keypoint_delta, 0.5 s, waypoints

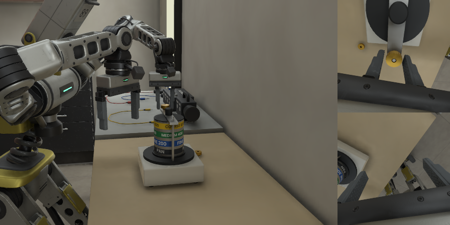R -128 245 851, 0 100 0, -57 0 -82, 110. L -13 287 1177, 0 100 -1, -100 0 -3, 37. Base. Camera 1298, 0 26 97, 100 0 0

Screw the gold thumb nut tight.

R500500500500499500500499500 L500499500537500508461500492 B500500500
